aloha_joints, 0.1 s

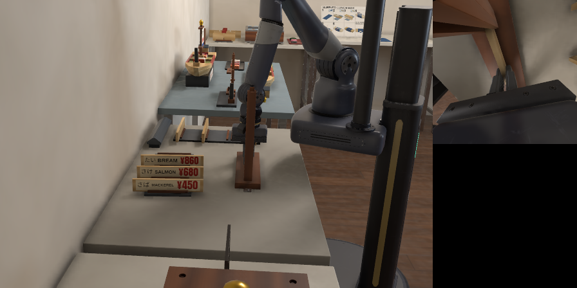R joints -51 52 112 0 16 -59, 268 259 47, 0 0 -100, 93 36 0, 8. Torso joints 517. Base. Camera -253 1674 635, 39 -86 -33, -91 -42 2
[-0.893, 0.900, 1.960, -0.007, 0.283, -1.035, 0.07, 0.517, 0.000, 0.000, 0.000]

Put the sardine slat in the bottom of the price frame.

[-0.891, 0.901, 1.959, -0.007, 0.283, -1.037, 0.18, 0.516, 0.000, 0.000, 0.000]
